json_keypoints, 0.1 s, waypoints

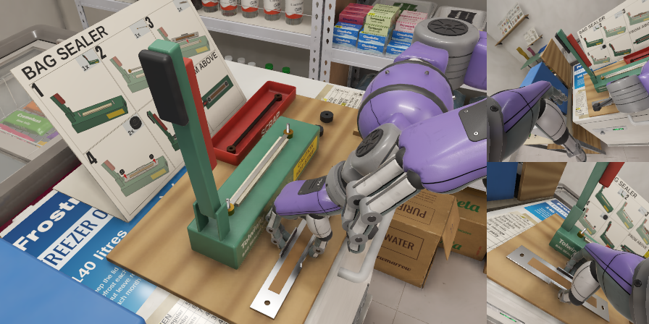R 590 -55 27, 0 0 -100, 93 -37 0, 33, tips 15 23 124, 23 71 125, 6 71 125, -10 38 59. L 482 105 274, 0 0 -100, -100 0 0, 96, tips 15 12 123, 21 -106 124, 4 -106 125, -13 -107 122. Camera 587 360 556, 14 -74 -66, -99 -14 -6
{"right": {"points": [589.9, -55.4, 147.1, 565.0, -45.4, 27.2, 614.3, -65.0, 27.0], "thumb": [15.1, 22.9, 124.2], "index": [23.2, 70.9, 125.2], "middle": [5.8, 70.9, 125.2], "ring": [-9.7, 37.8, 58.7]}, "left": {"points": [481.9, 105.0, 393.5, 423.8, 104.9, 273.6, 539.8, 105.0, 273.5], "thumb": [15.0, 12.0, 123.1], "index": [21.1, -105.7, 124.2], "middle": [4.0, -106.2, 125.3], "ring": [-12.5, -106.9, 121.5]}}

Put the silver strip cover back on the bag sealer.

{"right": {"points": [589.0, -58.3, 158.1, 571.0, -50.8, 38.2, 606.4, -65.2, 38.0], "thumb": [16.1, 39.9, 120.1], "index": [22.4, 61.8, 123.1], "middle": [5.6, 63.8, 123.0], "ring": [-9.8, 38.1, 59.2]}}
